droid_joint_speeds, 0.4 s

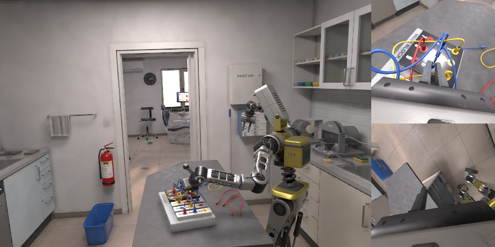R joints 120 52 -86 108 -76 102 -58, 419 -222 289, 24 0 -97, -88 -42 -22, 32. L joints 136 123 -110 79 105 -78 -59, 299 639 105, 73 -23 -64, -30 -95 0, 11. Torso joints 473. Base. Camera -643 1641 679, 67 -73 -15, -74 -67 -4

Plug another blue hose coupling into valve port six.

[0.00, 0.00, 0.00, 0.00, 0.00, 0.00, 0.00, 0.71, 0.01, 0.01, -0.08, -0.03, 0.00, 0.04, -0.04, 1.00, 0.000, 0.000, 0.000, 0.000]
